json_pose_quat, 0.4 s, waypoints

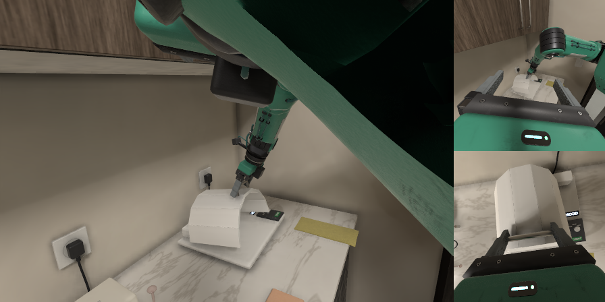R 488 -543 212, 33 -30 -90, -67 -74 1, 89. L 603 17 584, -24 -96 -13, -93 27 -25, 110. Camera 672 245 561, -17 -95 -25, -98 19 -6
{"right": {"position": [0.488, -0.543, 0.212], "rotation": [0.085, 0.909, -0.348, 0.212], "gripper": 0.089}, "left": {"position": [0.603, 0.017, 0.584], "rotation": [0.466, 0.382, -0.646, 0.468], "gripper": 0.110}}

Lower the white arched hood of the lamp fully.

{"right": {"position": [0.474, -0.531, 0.191], "rotation": [0.088, 0.909, -0.346, 0.213], "gripper": 0.083}, "left": {"position": [0.602, 0.018, 0.584], "rotation": [0.465, 0.382, -0.647, 0.469]}}
